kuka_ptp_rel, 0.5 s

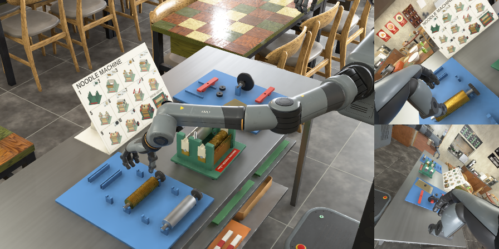R joints 124 110 -106 106 139 -80 -51, 468 -358 344, 0 -1 -100, 33 94 -1, 31, tips 17 23 123, 26 70 125, 6 70 125, -15 70 121. L joints 39 89 -43 53 115 -55 -32, 541 708 151, 0 0 -100, -100 0 0, 50, tips 16 -13 123, 27 -80 125, 6 -80 125, -16 -80 121. Torso joints 641. Base. Camera -263 1582 1172, 47 -66 -59, -81 -58 0

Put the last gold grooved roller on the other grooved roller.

R: PTP_REL {A1 0.01, A2 0.06, A3 0.02, A4 0.05, A5 -0.01, A6 -0.02, A7 0.01}
L: PTP_REL {A1 -1.74, A2 -4.54, A3 0.33, A4 -4.00, A5 -0.42, A6 2.38, A7 -2.33}
